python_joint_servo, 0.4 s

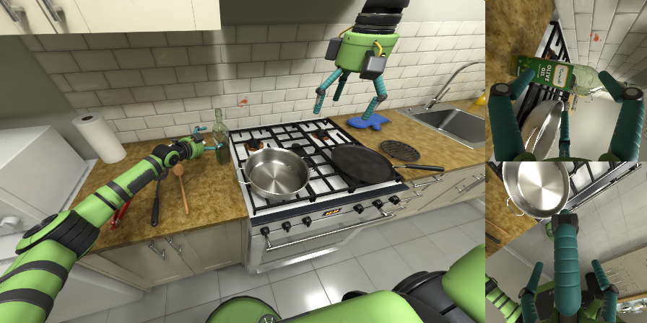R joints -19 136 35 87 133 -98 23, 427 -322 411, 0 0 -100, 0 -100 0, 102. L joints 64 21 -69 69 62 -21 -58, 716 -18 168, 69 -63 -35, 56 17 81, 102. Torso joints 824. Camera 130 -19 588, 70 -17 -69, -23 -97 0
right.servo_j([-0.334, 2.379, 0.616, 1.526, 2.323, -1.710, 0.400])
right.gripper.move(0.102)
left.servo_j([1.122, 0.371, -1.206, 1.203, 1.081, -0.371, -1.004])
left.gripper.move(0.102)
torso.move(0.824)

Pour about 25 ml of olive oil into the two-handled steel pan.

left.servo_j([1.152, 0.013, -1.063, 0.558, 1.734, -0.350, -1.910])
